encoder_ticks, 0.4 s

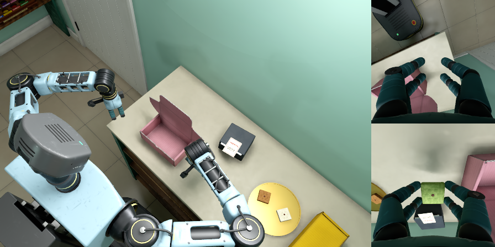R joints 82 56 -98 123 69 -78 -13, 420 -188 114, 16 -2 -99, 13 99 0, 43, tips 18 -30 131, 19 29 131, -19 29 131, -19 -30 131. L joints 46 63 -52 126 74 -98 -65, 383 233 149, 0 -1 -100, 50 86 -1, 29, tips 19 22 131, 19 -23 131, -19 -23 131, -19 23 131. Torso joints 732. Base. Camera 54 -388 1270, 37 28 -89, 62 -79 1
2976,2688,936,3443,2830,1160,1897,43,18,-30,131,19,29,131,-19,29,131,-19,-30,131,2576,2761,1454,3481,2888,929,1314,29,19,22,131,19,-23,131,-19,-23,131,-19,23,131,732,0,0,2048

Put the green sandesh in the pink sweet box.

2972,2437,939,3348,2799,1127,2030,28,18,-28,130,19,24,130,-19,24,130,-19,-25,130,2575,2762,1455,3482,2888,931,1314,30,19,23,131,19,-23,130,-19,-22,131,-19,23,131,732,0,0,2048
